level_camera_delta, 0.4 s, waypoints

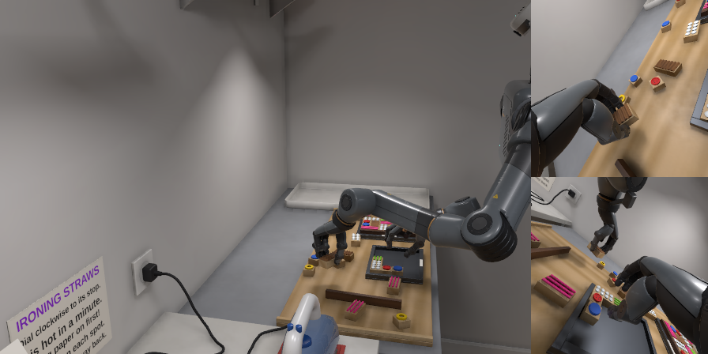R 378 611 1415, -44 89 13, -85 -46 24, 40, tips 17 19 123, 26 75 124, 6 75 124, -13 40 66. L 171 613 1367, 1 100 -1, 66 -1 -75, 27, tips 17 -26 123, 26 -70 124, 6 -69 124, -13 -42 57. Base. Camera 709, -1 26 97, 100 3 0

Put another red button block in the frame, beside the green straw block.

R472494615497488487503t500498500i500501500m500501500r500500500 L597496542492555495486t501491498i500504499m500505499r500501500 B500500500
